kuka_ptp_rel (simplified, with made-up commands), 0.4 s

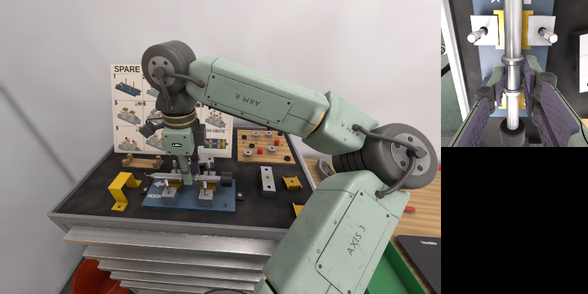R joints 49 111 -55 121 -53 106 -6, 530 103 1040, 0 0 -100, 100 0 0, 20. Torso joints 604. Base. Camera 243 6 1347, 79 5 -61, 7 -100 0

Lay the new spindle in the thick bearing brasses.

PTP_REL {A1 0.25, A2 -1.00, A3 -1.25, A4 1.84, A5 -1.19, A6 -1.25, A7 0.44}
GRIP(10.3)
